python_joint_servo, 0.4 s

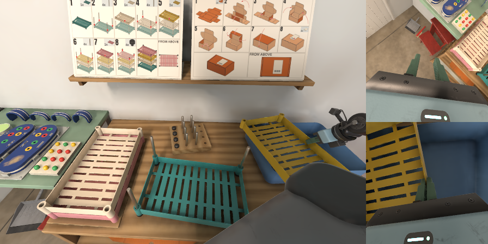R joints 90 105 -102 81 -67 32 -21, 316 -757 127, 47 -12 -87, -25 -97 0, 3. L joints 59 126 -46 134 -91 36 33, 368 493 334, 61 5 -79, 8 -100 0, 35. Torso joints 455. Base. Head -27 40. Camera 160 -39 630, 68 -35 -64, -45 -89 0
right.servo_j([1.577, 1.829, -1.773, 1.413, -1.170, 0.563, -0.371])
right.gripper.move(0.003)
left.servo_j([1.022, 2.204, -0.809, 2.331, -1.584, 0.622, 0.569])
left.gripper.move(0.035)
torso.move(0.455)
base.move(0.000, 0.000, 0.000)
head.move(-0.471, 0.699)

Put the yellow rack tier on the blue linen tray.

right.servo_j([1.581, 1.814, -1.803, 1.394, -1.129, 0.547, -0.404])
right.gripper.move(0.000)
head.move(-0.469, 0.701)
